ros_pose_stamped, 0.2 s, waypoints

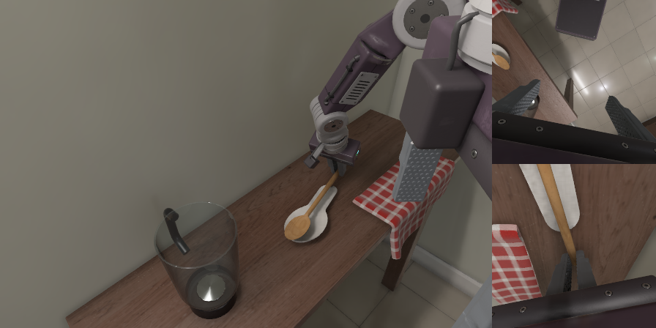R 354 -507 40, -23 -37 -90, 86 -52 0, 11. L 406 27 429, 0 0 -100, 0 100 0, 110. Camera 521 177 635, 9 -76 -64, -100 -6 -7
right_pose: {position: {x: 0.3541, y: -0.5070, z: 0.0400}, orientation: {x: 0.849, y: 0.480, z: -0.194, w: 0.107}}
right_gripper: {position: 0.0110}
left_pose: {position: {x: 0.4064, y: 0.0273, z: 0.4294}, orientation: {x: 0.000, y: -1.000, z: -0.001, w: 0.001}}
left_gripper: {position: 0.1100}

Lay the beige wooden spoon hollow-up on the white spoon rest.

right_pose: {position: {x: 0.3547, y: -0.5070, z: 0.0287}, orientation: {x: 0.849, y: 0.480, z: -0.193, w: 0.107}}
right_gripper: {position: 0.0000}
left_pose: {position: {x: 0.4063, y: 0.0273, z: 0.4294}, orientation: {x: 0.000, y: -1.000, z: 0.000, w: 0.000}}
